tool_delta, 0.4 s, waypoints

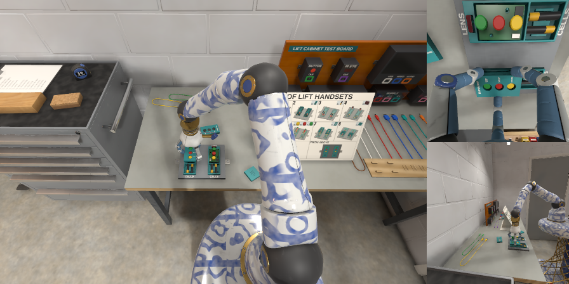R -88 750 478, -2 100 0, -52 -1 -86, 62, tips 0 -37 146, 32 16 145, -38 22 147. Base. Camera 795, 0 82 58, 100 0 0

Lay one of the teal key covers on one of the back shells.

R500500507500500500485t500506498i491499499m514491497 B500500500
